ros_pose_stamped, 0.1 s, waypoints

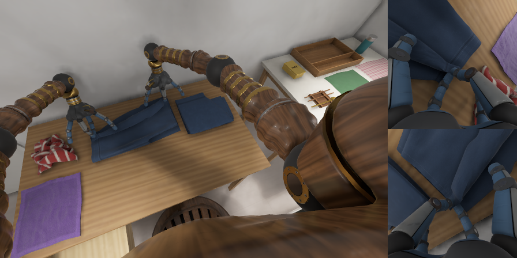R 797 -95 816, -24 0 -97, 97 0 -24, 0, tips 0 -3 177, 116 0 177, 0 16 177, -116 0 177. L 695 335 811, -54 0 -84, -84 0 54, 0, tips 0 7 178, 115 0 177, 0 -11 178, -116 0 177. Base. Head -21 59. Camera 103 -22 1595, 47 -18 -86, -35 -94 0
right_pose: {position: {x: 0.7967, y: -0.0951, z: 0.8163}, orientation: {x: -0.702, y: -0.702, z: 0.087, w: 0.087}}
right_gripper: {position: 0.0000}
right_thumb: {thumb_x: 0.0000, thumb_y: -0.0033, thumb_z: 0.1770}
right_index: {index_x: 0.1158, index_y: 0.0000, index_z: 0.1771}
right_middle: {middle_x: 0.0002, middle_y: 0.0161, middle_z: 0.1772}
right_ring: {ring_x: -0.1159, ring_y: 0.0000, ring_z: 0.1768}
left_pose: {position: {x: 0.6953, y: 0.3347, z: 0.8114}, orientation: {x: 0.679, y: -0.678, z: -0.199, w: 0.199}}
left_gripper: {position: 0.0000}
left_thumb: {thumb_x: 0.0000, thumb_y: 0.0069, thumb_z: 0.1782}
left_index: {index_x: 0.1155, index_y: 0.0001, index_z: 0.1766}
left_middle: {middle_x: -0.0004, middle_y: -0.0106, middle_z: 0.1778}
left_ring: {ring_x: -0.1156, ring_y: 0.0000, ring_z: 0.1772}
base: {forward: 0.0000, left: 0.0000, turn_left: 0.000}
head: {pan: -0.362, tilt: 1.033}

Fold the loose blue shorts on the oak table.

right_pose: {position: {x: 0.7972, y: -0.0945, z: 0.8128}, orientation: {x: -0.702, y: -0.702, z: 0.087, w: 0.087}}
right_thumb: {thumb_x: 0.0000, thumb_y: 0.0280, thumb_z: 0.1509}
right_index: {index_x: 0.1157, index_y: 0.0000, index_z: 0.1771}
right_middle: {middle_x: 0.0002, middle_y: -0.0292, middle_z: 0.1381}
right_ring: {ring_x: -0.1157, ring_y: 0.0000, ring_z: 0.1769}
left_pose: {position: {x: 0.6953, y: 0.3343, z: 0.8089}, orientation: {x: 0.680, y: -0.678, z: -0.199, w: 0.197}}
left_thumb: {thumb_x: 0.0000, thumb_y: -0.0271, thumb_z: 0.1507}
left_index: {index_x: 0.1156, index_y: 0.0000, index_z: 0.1767}
left_middle: {middle_x: -0.0001, middle_y: 0.0352, middle_z: 0.1355}
left_ring: {ring_x: -0.1160, ring_y: 0.0000, ring_z: 0.1767}
base: {forward: 0.0001, left: -0.0002, turn_left: 0.000}
